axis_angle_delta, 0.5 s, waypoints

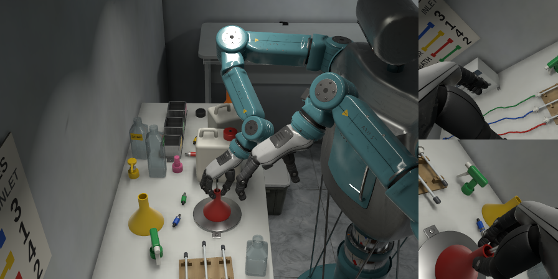R 468 -123 891, 5 -4 -100, 100 -2 5, 13, tips 15 32 124, 22 60 125, 4 60 125. L 461 172 1175, 0 0 -100, -100 0 0, 96, tips 15 12 123, 21 -106 124, 4 -106 125. Base. Camera 776 783 1790, -24 -77 -60, -95 31 -1

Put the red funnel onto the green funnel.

right position: 0.0 0.0 -0.4; rotation: 0.74 -0.60 -0.30 0.1; gripper: 0.0; thumb: 0.0 0.6 -0.1; index: -0.1 -0.3 -0.1; middle: 0.0 -0.3 -0.1
left position: 0.0 0.0 0.0
base: 0.0 0.0 0.0
